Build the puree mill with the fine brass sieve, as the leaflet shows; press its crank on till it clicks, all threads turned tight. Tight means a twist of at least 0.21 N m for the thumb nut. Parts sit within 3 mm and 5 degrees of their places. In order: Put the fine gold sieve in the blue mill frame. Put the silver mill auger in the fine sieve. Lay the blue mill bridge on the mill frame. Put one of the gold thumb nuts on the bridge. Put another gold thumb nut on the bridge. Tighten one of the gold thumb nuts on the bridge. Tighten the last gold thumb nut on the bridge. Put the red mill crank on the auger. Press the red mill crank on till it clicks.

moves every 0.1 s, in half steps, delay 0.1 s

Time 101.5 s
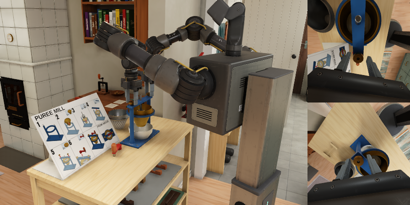C518 R495613619500600500567500426048e556520618 L473613579500600500587500450048e456525522

R500500500500380500500e502496498 L500502500500380500500e500498500
R500502500500388500470 L500502498500388500470e504494500
R500502500500426500500 L500502500500426500500
R502502500500474500500e502498500 L500502500500476500500
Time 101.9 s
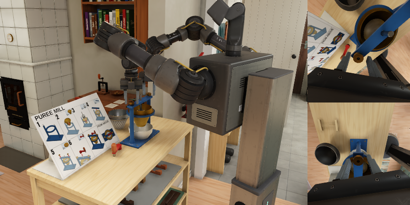C518 R495613619500600500599500487035e556519617 L473613579500600500599500517044e457524522

R502500498500540500500 L502502500500538498500
R504502498500586500500 L502502500500586500500e510478498
R504502498498614500500 L502502500500614500500
R504502498498622500500 L502500500500620500500
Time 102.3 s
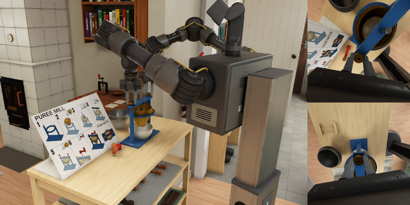C518 R495612619500600501586501449027e556522620 L473613579500600500597500476027e458522522

R504502498498624500500 L502500500500622500500e514476501
R504502498498624500500 L504500500500620500500
R504502498500624500500 L504500500500622500500
R504502498500622500500e500512506 L504500498500620500500e518474501
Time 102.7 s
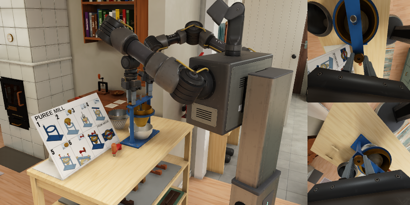C518 R495613619500600501523501403027e555528623 L473613579500600500551500414027e460519523

R504502498498620500500e500504502 L504500498500620500500
R504502500500622500500e502498500 L504500498500622500500
R504502500500620500500e502496500 L504500498500620500500e506490498
R504502500500620502500e502498502 L504500498500620500500
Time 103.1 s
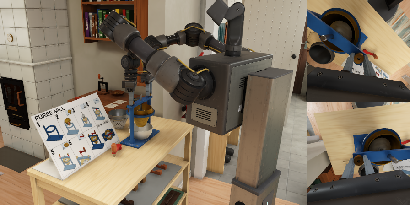C518 R495613619500600500448500415027e555528623 L473613579500600500476500403027e463515523

R504502500500622502500e504496500 L504500498500622500500e502496498
R504502500500620502500e502494500 L504500498500620500500e500498498
R504502500500622500500e502496500 L504500498500622500500
R504502500500620500500e502496500 L504500498500620500500e496502496
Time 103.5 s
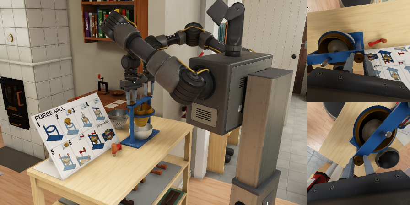C518 R495613619500600500403500476027e555528623 L473613579500600500414500448027e463515523

R504500500500620500500e502498500 L504500498500620500500
R504500500500620500500e502496500 L504500498500620500500e500498496
R504500500500620500500e504496502 L504500498500620500500e498498496
R504500500500622500500e502498502 L502500498500622500500
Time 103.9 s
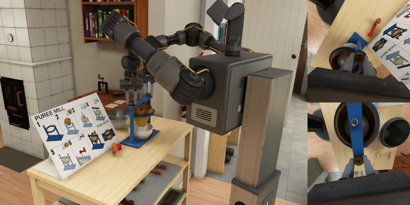C518 R495613619500600500414500552027e555528623 L473613579500600500403500524027e463515523

R506500500500622500500e502494500 L502500498500620500500e496502496
R506500500500620500500e502496500 L502500498500620500500
R506500500502620500500e502496500 L502500498500620500500e500496496
R506500500500620500500e502496500 L502500498500620500500e500496498
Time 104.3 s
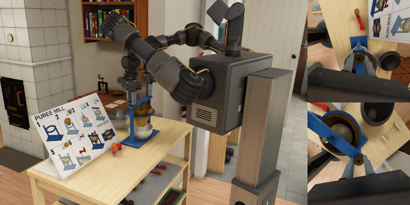C518 R495613619500600500476500597027e556529624 L473613579500600500448500585027e463515523

R506500500500620500500e500498500 L502500498500620500500
R506500500500620500500e500502502 L502500498500620500500
R506500498500620500500e500502502 L502500498500620500500
R506500498500614500500 L502500498500614500500
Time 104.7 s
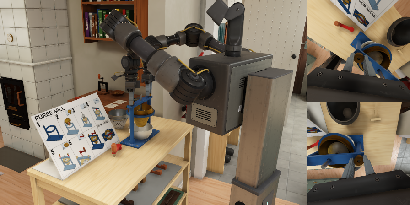C518 R495613619500600500551500586027e555529624 L473613579500600500523500597027e465513524

R506500498500578500500 L502500498500578500500
R506500498500536500500
L502498498500508500500
hold
